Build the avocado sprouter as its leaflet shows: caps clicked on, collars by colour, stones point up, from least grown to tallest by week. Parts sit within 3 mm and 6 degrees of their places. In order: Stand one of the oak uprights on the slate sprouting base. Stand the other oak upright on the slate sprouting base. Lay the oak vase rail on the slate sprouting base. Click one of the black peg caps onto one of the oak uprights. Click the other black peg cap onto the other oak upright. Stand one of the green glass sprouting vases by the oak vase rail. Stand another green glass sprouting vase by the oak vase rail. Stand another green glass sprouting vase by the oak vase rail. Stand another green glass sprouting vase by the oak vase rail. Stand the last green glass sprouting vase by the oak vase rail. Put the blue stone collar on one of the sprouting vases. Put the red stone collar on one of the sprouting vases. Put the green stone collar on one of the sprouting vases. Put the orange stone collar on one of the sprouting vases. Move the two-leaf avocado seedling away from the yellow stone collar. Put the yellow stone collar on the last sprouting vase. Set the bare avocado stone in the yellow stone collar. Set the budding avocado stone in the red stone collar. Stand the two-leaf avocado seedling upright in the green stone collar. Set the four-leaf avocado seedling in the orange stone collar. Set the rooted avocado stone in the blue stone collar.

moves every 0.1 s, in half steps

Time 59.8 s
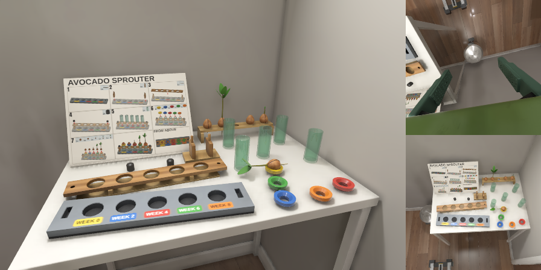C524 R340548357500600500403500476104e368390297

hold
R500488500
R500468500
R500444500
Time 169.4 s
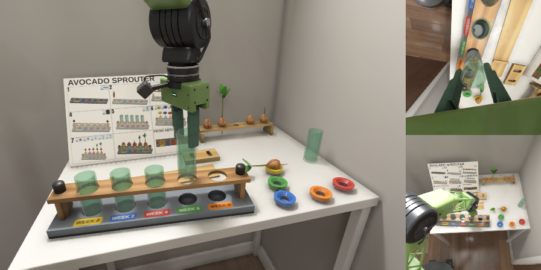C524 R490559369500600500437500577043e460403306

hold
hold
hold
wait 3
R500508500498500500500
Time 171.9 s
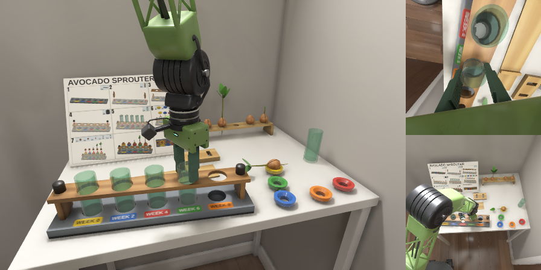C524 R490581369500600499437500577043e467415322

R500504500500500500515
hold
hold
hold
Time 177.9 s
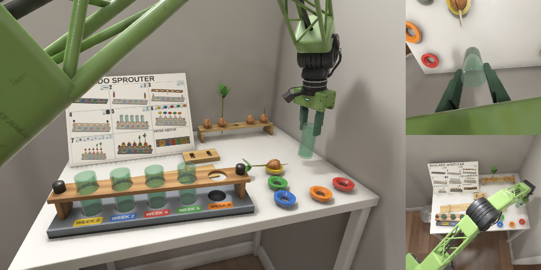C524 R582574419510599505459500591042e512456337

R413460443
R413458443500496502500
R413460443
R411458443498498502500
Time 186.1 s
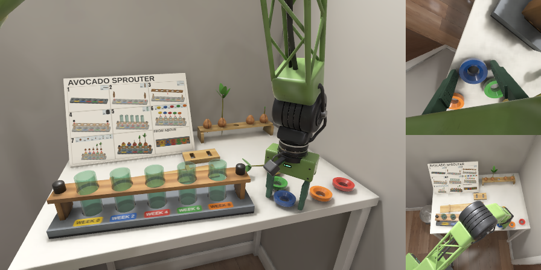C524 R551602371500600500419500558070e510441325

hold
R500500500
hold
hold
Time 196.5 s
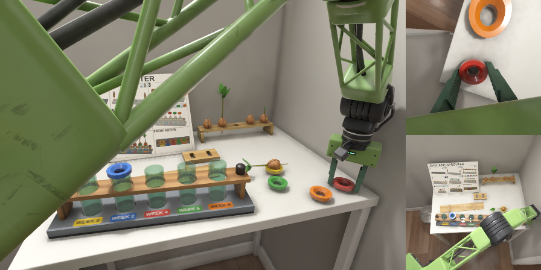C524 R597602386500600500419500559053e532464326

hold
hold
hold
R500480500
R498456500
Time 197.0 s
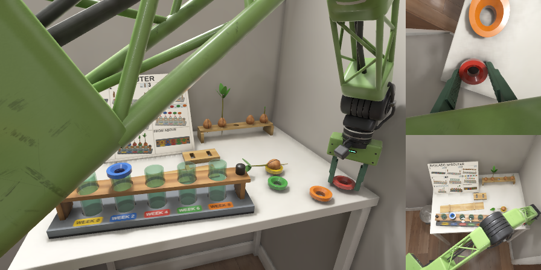C524 R597599386500600500419500559053e531464326

R492428499
R486414498500498500500
R467410493
R445416490500498500500
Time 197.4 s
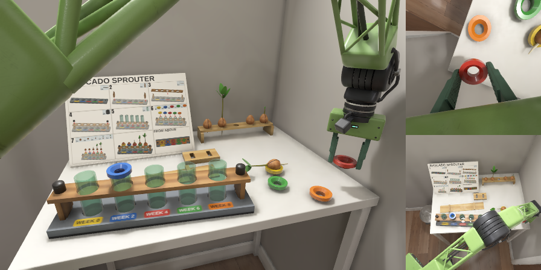C524 R591581385500600500419500558053e525452321

R423434489
R409456485500498500500
R401474484
R395484483500498502500
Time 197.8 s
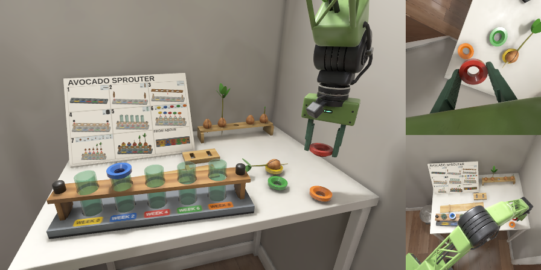C524 R571572382501600500418500557053e511436318

R395490483
R395492483498498502500
R395492483
R395492483500498500500
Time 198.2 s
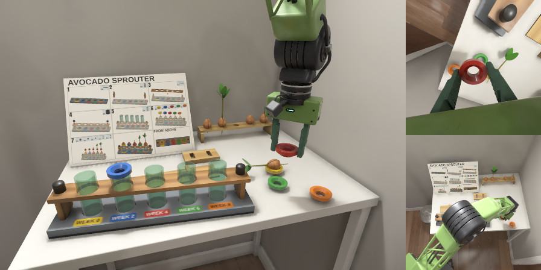C524 R548571378501600500417501556053e498426316

R396492481
R396490481500498502500
R397492483
R397492483500498502500
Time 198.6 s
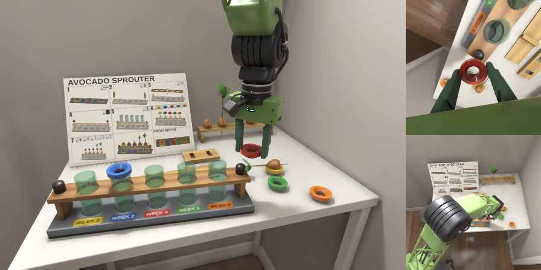C524 R526569374500600500416500555053e485417314

R395492483
R393492483498498500500
R395492483498496500500
R395492483
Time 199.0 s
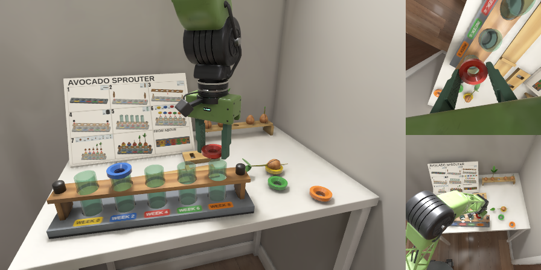C524 R503567371501600500415501553053e471411313

R395492483500498502500
R395492483
R400498482
R406504482
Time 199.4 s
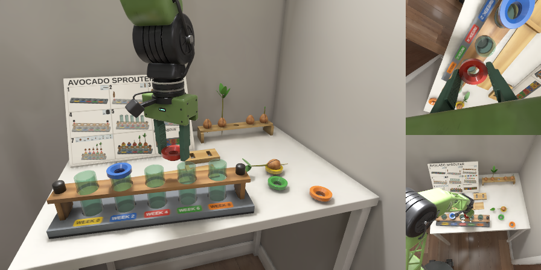C524 R480566367501600500415501553053e458405311

R427514490500498502500
R452520493
R478516497
R492506499
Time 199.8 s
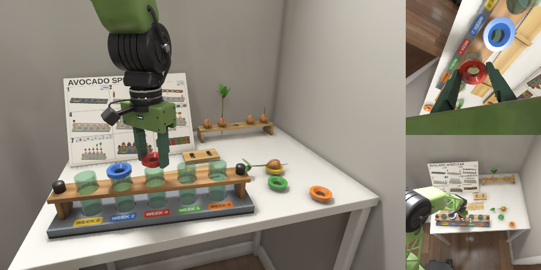C524 R471570366500600500415500552053e453405313

hold
hold
hold
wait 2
R500508500500500498500
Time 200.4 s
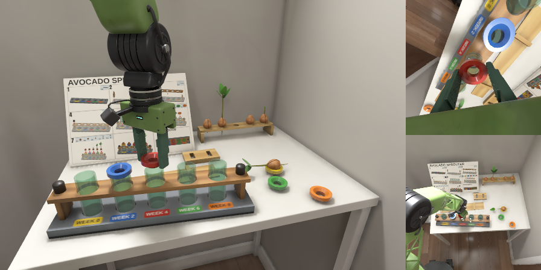C524 R471570366500600500415500552053e453405313

R500518500
R500520500
R500516500
R500512500
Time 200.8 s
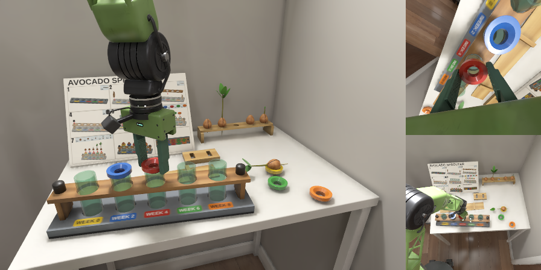C524 R471574366501600500415501552053e453407316

R500512500
hold
R500502500
hold
hold
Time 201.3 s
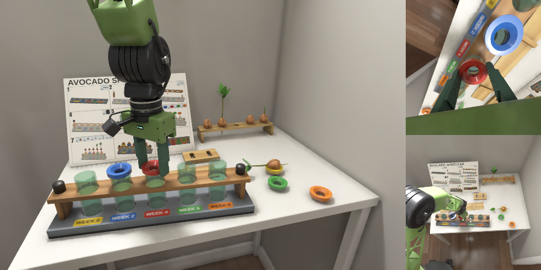C524 R471575366501600500415501552053e454408317

R500500500500500500513
hold
hold
hold
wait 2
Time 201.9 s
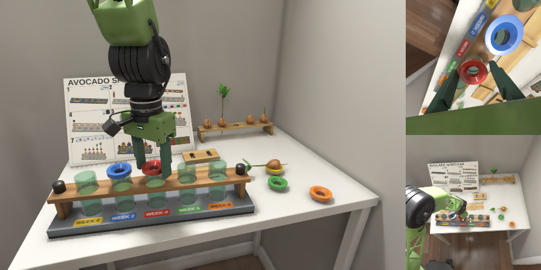C524 R471575366501600500415501552066e454408317

R500484500
R504468503
R523456505
R551456513500502500500
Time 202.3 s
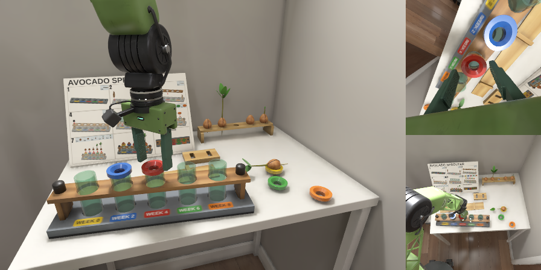C524 R473569366501600500415501552066e453405313

R578472521
R595490528500502500500
R603508531500504500500
R603512529500504500503
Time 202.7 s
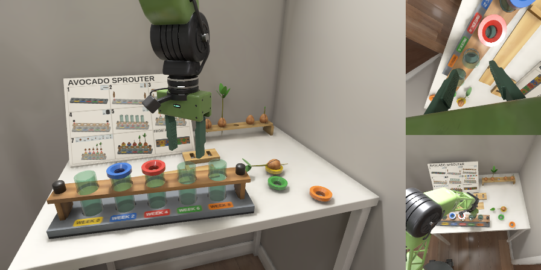C524 R493566372500600500416500554066e464408312

R603514529
R605516529500502498500
R603516529500504498500
R603516529
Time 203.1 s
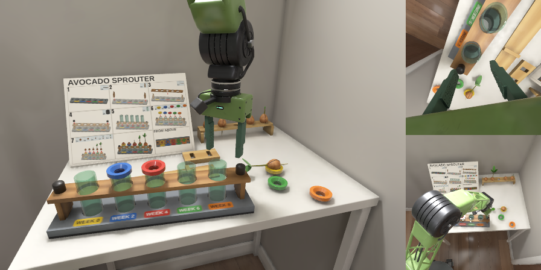C524 R512568377500600500417500555069e477415316

R605516529502502500500
R603520529502504500500
R599528528
R593540527500502498500
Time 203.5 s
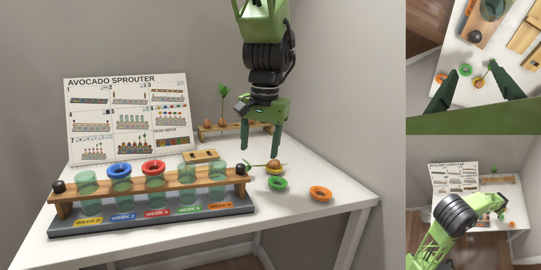C524 R535572383500600500418500557069e492425321

R580560521500502498500
R560574517
R537572511500502500500
R515558506
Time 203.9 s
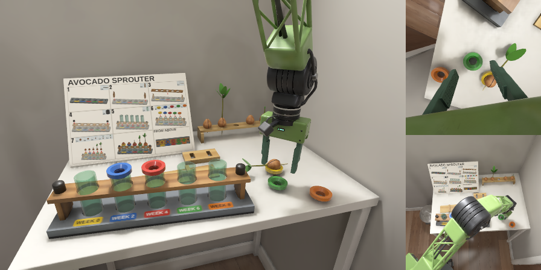C524 R551588388499600500419500558069e503438327

R504532503
hold
hold
hold
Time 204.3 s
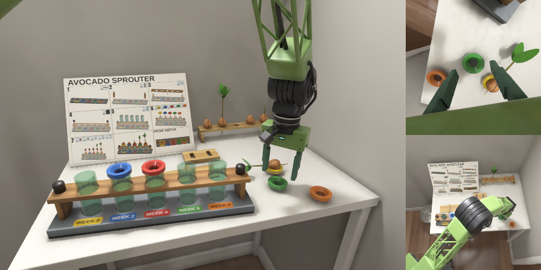C524 R552592388500600500419500559069e505441329

hold
R500500500
hold
hold
R500514500
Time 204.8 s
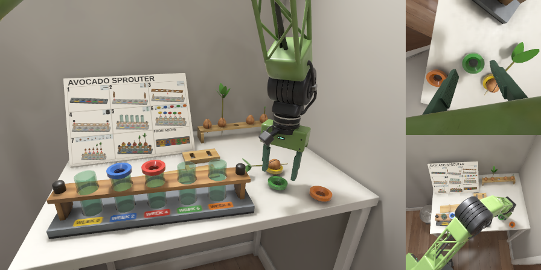C524 R552592388500600500419500559069e505441329

R500528500
R500538500
R500536500
R500532500
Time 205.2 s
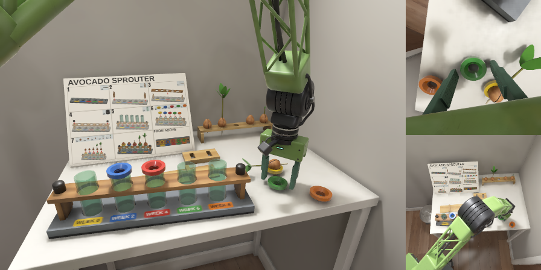C524 R552600388500600500419500559069e507445332

R500522500
R500510500
hold
R500500500500500500472
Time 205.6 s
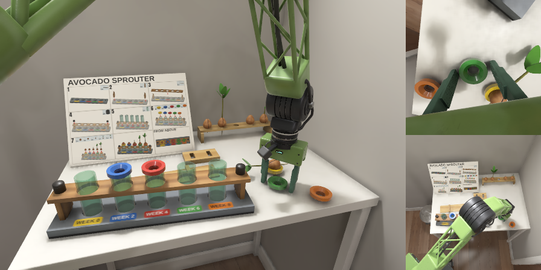C524 R552602388500600500419500559069e508447333

hold
hold
hold
hold
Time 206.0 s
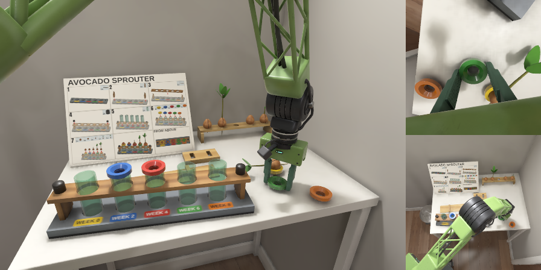C524 R552602388500600500419500559052e508447333

hold
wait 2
R500482500
R498460500
R494432497
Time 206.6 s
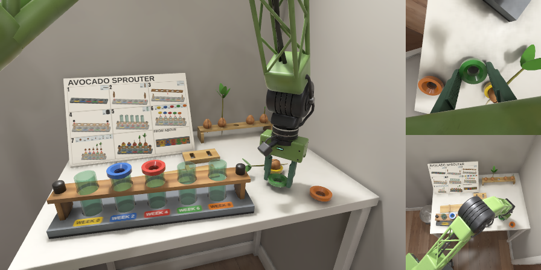C524 R552598388500600500419500559052e506444331

R488416496500498500500
R473410492500496500500
R454416485500496500500
R434430480
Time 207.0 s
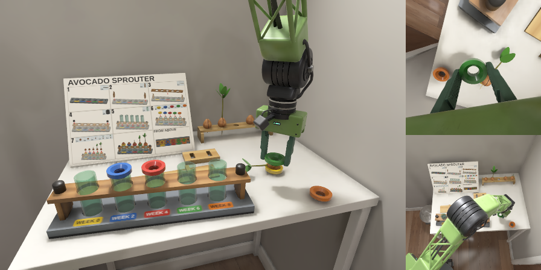C524 R546579386500600500418500557052e498431324

R421446477500496500500
R411464473
R405476470498496502500
R405482470
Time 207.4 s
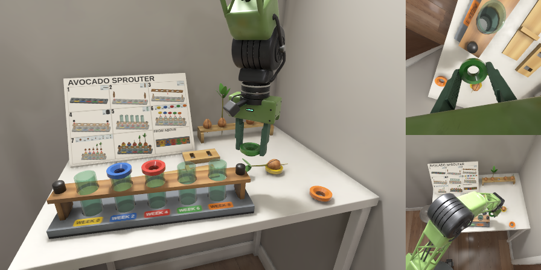C524 R527570380500600500416500555052e484420318

R403484470500498500500
R404484468500496500500
R403486470
R405492472500498502500
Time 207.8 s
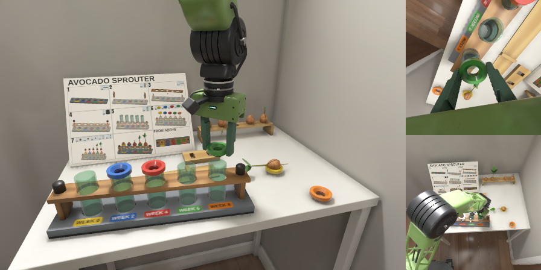C524 R506567374501600500415501553052e471411314

R411498473500498502500
R432510478
R458518486
R481514493
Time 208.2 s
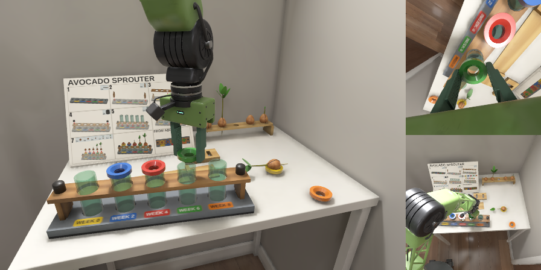C524 R491569369500600500415500552052e464408313

R492504497
hold
hold
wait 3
R498508500
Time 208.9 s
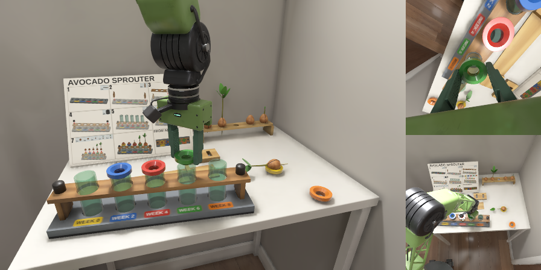C524 R490570369500600500415500552052e464408313

R498518502500500498500
R500520502
R500516500
R500512498
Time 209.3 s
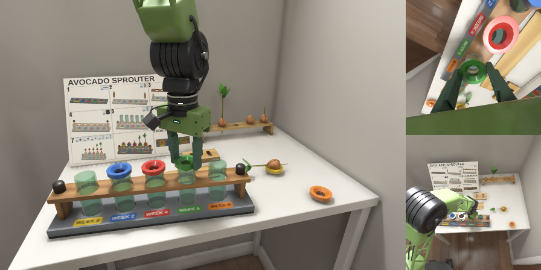C524 R490574369501600500415501552052e464410316

R500510500
R502506500
hold
hold
hold
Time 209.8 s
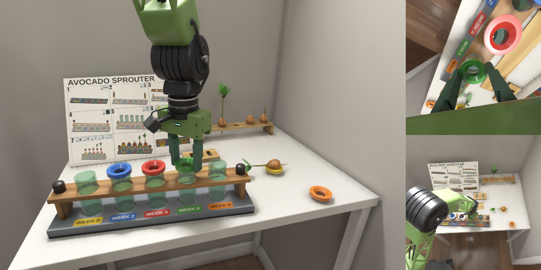C524 R490575369501600500415500552052e465411317

R500500502502500500514
hold
R500502500500500500500
hold
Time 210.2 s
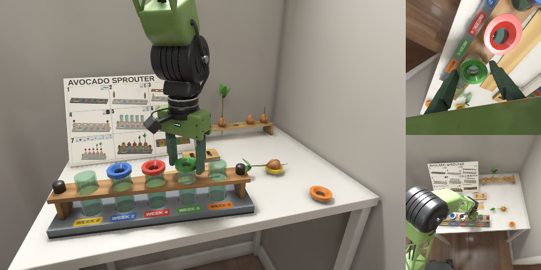C524 R490575369501600501415500552066e465411317

hold
hold
R500484500
R502466500
R516446500
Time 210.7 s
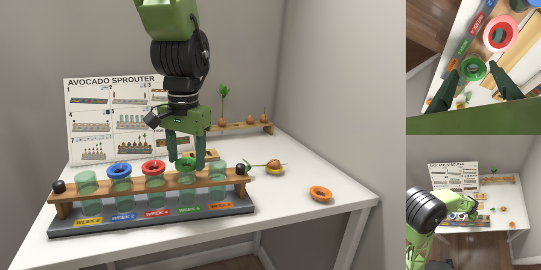C524 R490573369501600501415500552066e464409314

R538440503
R570458506500502500500
R596486508
R610512510498502500500
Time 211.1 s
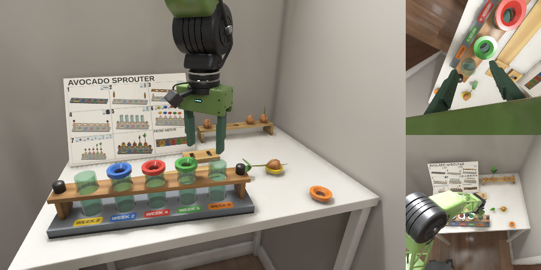C524 R504563370501600501415500553066e469407309

R610524510500504500503
R608528509500504500500
R608532507
R608530509500502498500
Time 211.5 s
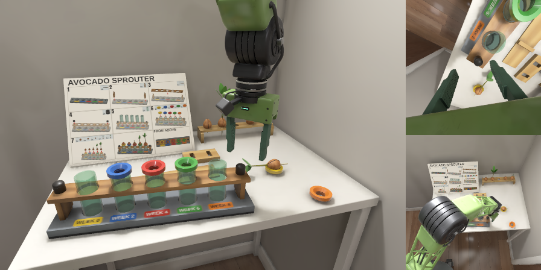C524 R528568372500600500416500555069e485416312

R608530509500504498500
R608530509500504500500
R606532509
R606534509500502498500
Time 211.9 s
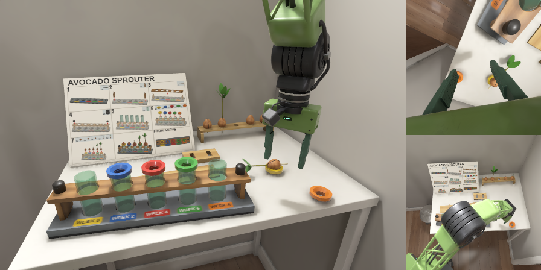C524 R551575374499600500417499557069e500426315

R604536509500504498500
R598546508
R588556507
R558558506
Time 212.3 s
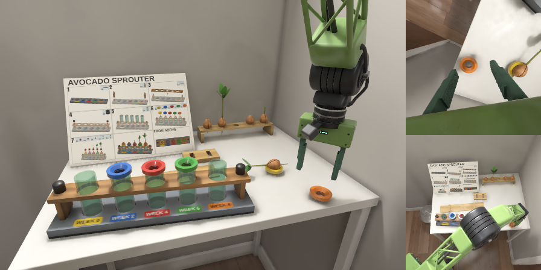C524 R572585376500600500418500558069e515439318

R530552504
R510530501
R502512500
hold
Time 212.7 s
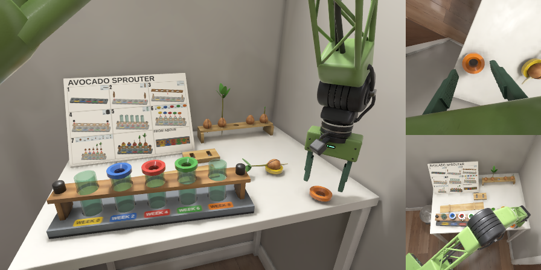C524 R576592376500600500419500558069e519445320

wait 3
R500500500
hold
hold
R500514500500502500500
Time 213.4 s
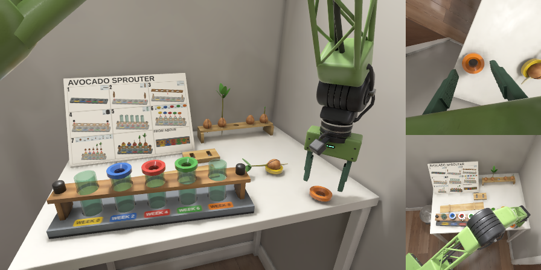C524 R576592376500600500418500558069e519445320

R502528500
R502538500
R500536500
R500530500
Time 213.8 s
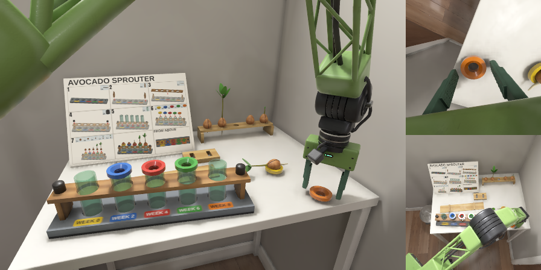C524 R577599376500600500419500559069e521449322

R500522500
R500510500
hold
R500500500500500500472
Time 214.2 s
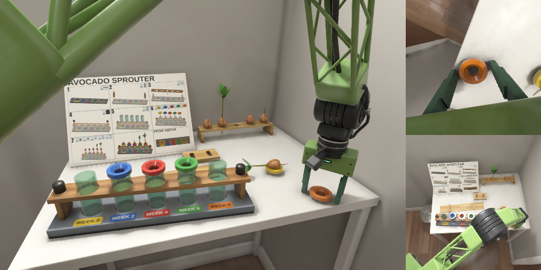C524 R577602376500600500419500559069e522451323

hold
hold
hold
hold
